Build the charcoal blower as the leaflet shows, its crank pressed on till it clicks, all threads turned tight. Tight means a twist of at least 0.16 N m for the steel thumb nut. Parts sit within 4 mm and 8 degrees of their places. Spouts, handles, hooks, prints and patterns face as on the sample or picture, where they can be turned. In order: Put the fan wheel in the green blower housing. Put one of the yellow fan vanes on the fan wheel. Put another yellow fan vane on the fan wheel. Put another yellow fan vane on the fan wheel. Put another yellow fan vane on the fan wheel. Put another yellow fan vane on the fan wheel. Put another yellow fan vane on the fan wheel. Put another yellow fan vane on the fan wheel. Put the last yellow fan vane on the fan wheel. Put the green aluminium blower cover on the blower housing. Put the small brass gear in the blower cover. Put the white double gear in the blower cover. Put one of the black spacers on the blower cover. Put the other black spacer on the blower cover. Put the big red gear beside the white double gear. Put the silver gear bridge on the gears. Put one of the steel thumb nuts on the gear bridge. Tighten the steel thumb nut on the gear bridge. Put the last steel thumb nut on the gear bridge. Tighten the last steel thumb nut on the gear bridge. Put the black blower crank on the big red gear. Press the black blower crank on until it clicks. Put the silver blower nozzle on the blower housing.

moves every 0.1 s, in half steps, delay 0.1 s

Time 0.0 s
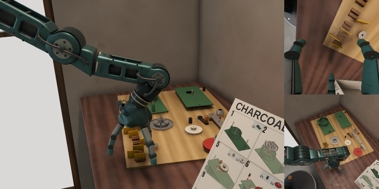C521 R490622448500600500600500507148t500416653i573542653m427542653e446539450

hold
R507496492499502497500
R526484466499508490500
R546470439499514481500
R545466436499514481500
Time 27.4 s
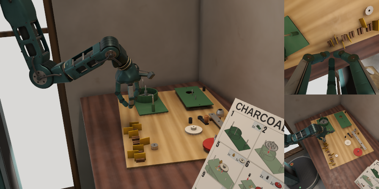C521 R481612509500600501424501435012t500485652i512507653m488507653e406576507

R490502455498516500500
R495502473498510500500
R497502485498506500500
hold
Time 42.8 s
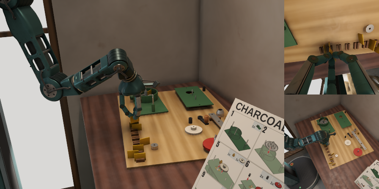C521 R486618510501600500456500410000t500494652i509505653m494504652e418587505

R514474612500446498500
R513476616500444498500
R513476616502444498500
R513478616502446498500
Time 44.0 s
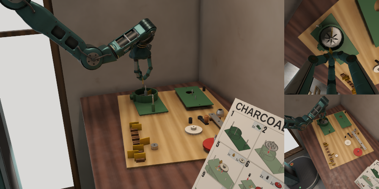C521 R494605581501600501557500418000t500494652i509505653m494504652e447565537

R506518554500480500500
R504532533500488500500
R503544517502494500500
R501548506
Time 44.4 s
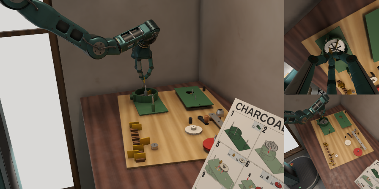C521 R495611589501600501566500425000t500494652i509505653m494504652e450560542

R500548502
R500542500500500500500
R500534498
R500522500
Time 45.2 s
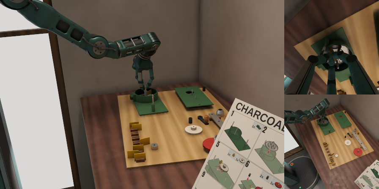C521 R495622589500600501566501425000t500494652i509505653m494504652e450560542

hold
R500500500500498498500
R500504500
R498510502501498496500
R498514502501498496500
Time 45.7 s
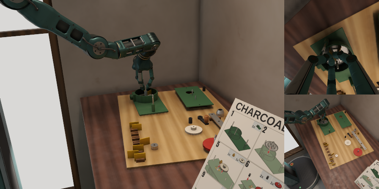C521 R495623589502600502567500425000t500494652i509505653m494504652e449561542

R498516500501498496500
R498518500500498498500
R498516500
R500512500
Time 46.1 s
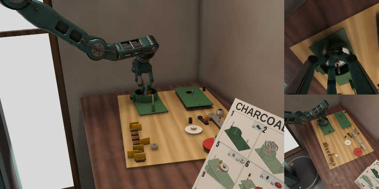C521 R495627589504600502568499426000t500494652i509505653m494504652e448561542

R500508500
R500506500
hold
hold
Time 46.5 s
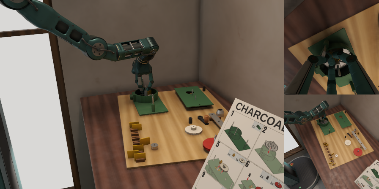C521 R495628589504600502568499426000t500494652i509505653m494504652e448561542

R500502500t500509496i489494494m510494494
R500500500t500501500i499500500m501500500
Rt500499500i501500500m499500500
R500500500t500498499i501501499m499501499
Rt500498499i501501499m499501499
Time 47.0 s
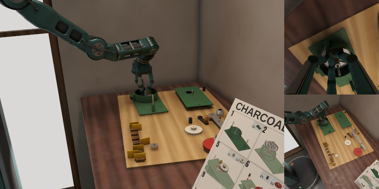C521 R495627589504600502568499426003t500492653i511506653m492505653e448561542

R500498500t500498499i502501499m498501499
R500488500t500493500i504502500m496502500
R500478500
R500474500t500496500i501500500
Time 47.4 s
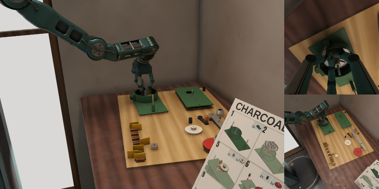C521 R495626589504600502568499426010t500487652i514508652m490506652e448562542

R500476500i498499500
R500484500
hold
hold
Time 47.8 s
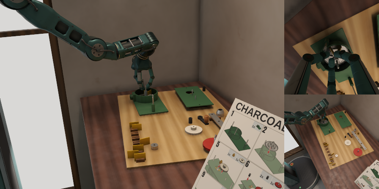C521 R495622589504600502568499426012t500485652i513508653m488507652e448562542

hold
R500494500t500497501i502501500m497502501
R500486500
R500476498m498501500
R501470494500502500500
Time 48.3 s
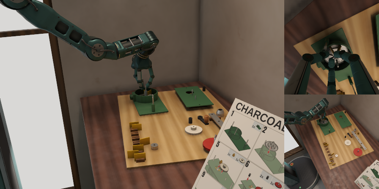C521 R495621589504600502568499426016t500483653i514508652m486508653e448562542

R499466482500506500500
R500466467500510500500
R500472447500516502500
R501482429500524502500
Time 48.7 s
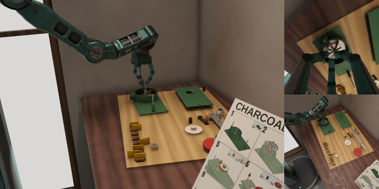C521 R495614586504600502565499424017t500482653i515508653m486508652e447564539

R500496411502530502500
R501506398502534502500
R500512390500538502500
R499512386500540502500
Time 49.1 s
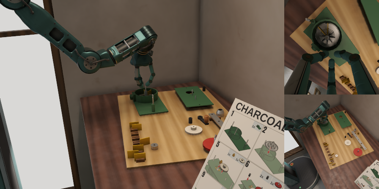C521 R495612568503600502548501412017t500482653i515508653m486508652e442572528

R499514384500542502500
R499514386500542502500
R501516386500544502500
R501516386498546502500
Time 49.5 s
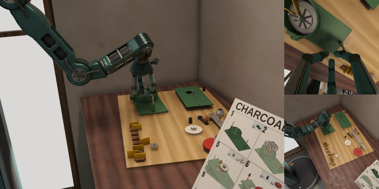C521 R495615541502600502516502401017t500482653i515508653m486508652e434580513

R501514386498546502500
R501514386500544502500
R499514386500546502500
R499514386498546502500
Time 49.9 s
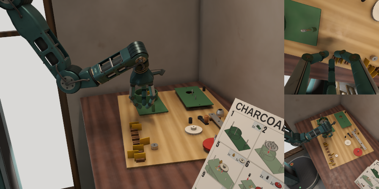C521 R495618520502600502487502401017t500482653i515508653m486508652e430582506

R501514388498546502500
R500516390498544502500
R500518402498540502500
R501518419498534500500
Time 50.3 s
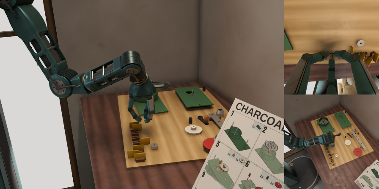C521 R495622494500600501451501413017t500482653i515508653m486508652e426583497

R502516437498526500500
R501514453500518500500
R501510474500510500500
R500508488498506500500
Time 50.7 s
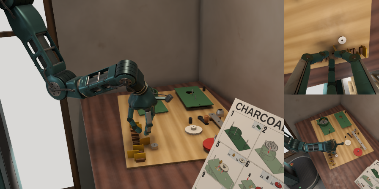C521 R495625481500600501437501422017t500482653i515508653m486508652e426583494

hold
hold
hold
R500510500500498500500
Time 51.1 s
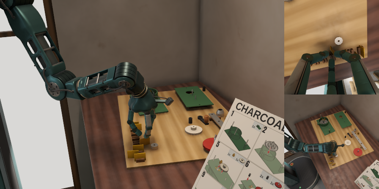C521 R495626480500600500436500423017t500482653i515508653m486508652e425583494

R498518498
R498520498
R500518500
R500512500
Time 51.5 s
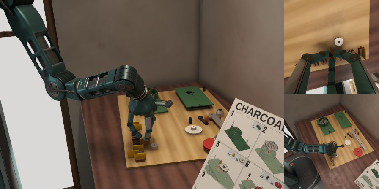C521 R495628480500600500436500423017t500482653i515508653m486508652e425583494

hold
hold
hold
Rt500506500i496497500m504498500
R502502498
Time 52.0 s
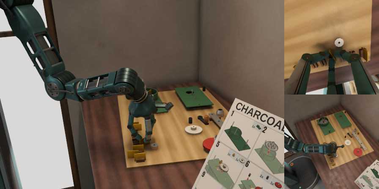C521 R495630480500600500436500423016t500484653i514508653m486508652e425583494

Rt500506500i495497500m504498500
Rt500506500i495497500m504498500
Rt500506500i495497500m504498500
Rt500501499i499500499m504497500
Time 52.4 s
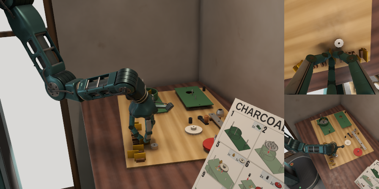C521 R495630480500600500436500423005t500491654i510506654m490506653e425583494

Rm505497500
Rt500502499i497498498m504498499
R500494500t500509497i488493495m508496495
R500486500t500515493i481489489m514492489
